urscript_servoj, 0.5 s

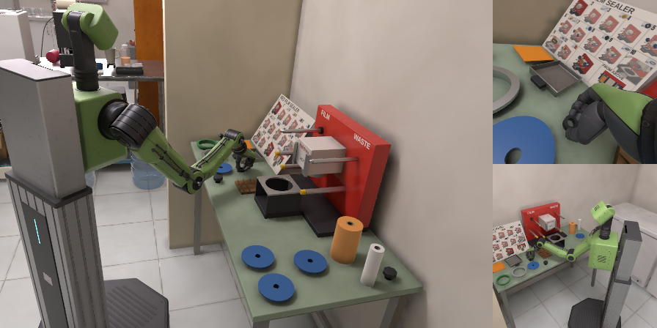R joints 35 2 77 -74 18, 676 -164 16, 5 17 -99, 96 -27 0, 21, tips 15 27 125, 24 65 125, 6 61 125, -10 40 59. Torso joints 583. Base. Camera -576 -957 775, 76 47 -44, 56 -83 8
servoj([0.6114, 0.0288, 1.3513, -1.2982, 0.3191])
rq_move(198)
set_thumb([0.015, 0.027, 0.125])
set_index([0.024, 0.065, 0.125])
set_middle([0.006, 0.061, 0.125])
set_ring([-0.010, 0.040, 0.059])
set_torso([0.583])
set_base([0.000, 0.000, 0.0000])

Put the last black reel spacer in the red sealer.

servoj([0.5605, 0.0512, 1.5119, -1.2444, 0.3024])
rq_move(238)
set_thumb([0.015, 0.034, 0.123])
set_index([0.023, 0.062, 0.124])
set_middle([0.006, 0.058, 0.124])
set_ring([-0.010, 0.041, 0.058])
set_base([0.000, 0.000, 0.0003])
